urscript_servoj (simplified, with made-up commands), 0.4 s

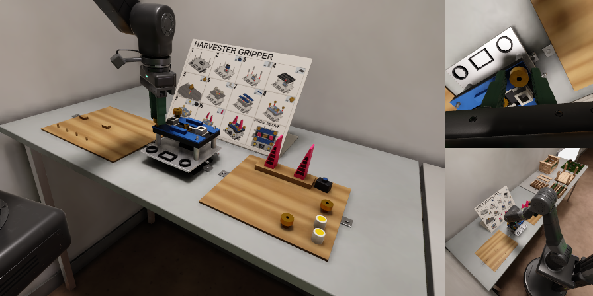R joints 8 36 98 0 47 -149, 485 -128 112, 0 0 -100, 63 77 0, 34. Torso joints 485. Base. Camera -116 -477 399, 85 24 -47, 31 -95 7
servoj([0.1458, 0.6206, 1.7022, 0.0005, 0.8202, -2.6034])
rq_move(176)
set_torso([0.485])
set_base([0.000, 0.000, 0.0000])

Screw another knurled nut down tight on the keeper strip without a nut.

servoj([0.1455, 0.6218, 1.7000, 0.0006, 0.8231, -2.9173])
rq_move(255)
